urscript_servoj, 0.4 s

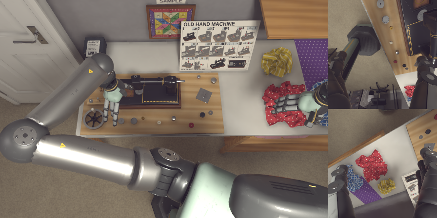R joints 139 26 -120 112 -68 38 82, 469 -125 427, 0 0 -100, 0 100 0, 126, tips 0 -75 145, 23 74 147, 0 74 147, -23 74 147. L joints 32 124 -42 124 -67 28 -73, 277 517 329, -1 -14 -99, 100 -1 -1, 126, tips 0 76 145, 23 -103 129, 0 -74 147, -23 -103 129. Torso joints 835. Base. Camera 34 208 1199, 31 15 -94, 41 -91 -1
servoj([2.4272, 0.4570, -2.0911, 1.9587, -1.1954, 0.6605, 1.4260]) # right
rq_move(0) # right
set_thumb([0.000, -0.075, 0.145]) # right
set_index([0.023, 0.074, 0.147]) # right
set_middle([0.000, 0.074, 0.147]) # right
set_ring([-0.023, 0.074, 0.147]) # right
servoj([0.5566, 2.1725, -0.7289, 2.1625, -1.1750, 0.4973, -1.2729]) # left
rq_move(0) # left
set_thumb([0.000, 0.076, 0.145]) # left
set_index([0.023, -0.103, 0.129]) # left
set_middle([0.000, -0.074, 0.147]) # left
set_ring([-0.023, -0.103, 0.129]) # left
set_torso([0.835])
set_base([0.000, 0.000, 0.0000])

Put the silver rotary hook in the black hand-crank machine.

servoj([0.5396, 2.1016, -0.8373, 2.1610, -1.0954, 0.3803, -1.2668]) # left
rq_move(41) # left
set_thumb([0.000, 0.062, 0.145]) # left
set_index([0.023, -0.103, 0.130]) # left
set_middle([0.000, -0.059, 0.147]) # left
set_ring([-0.023, -0.103, 0.130]) # left
set_base([0.000, 0.000, -0.0004])
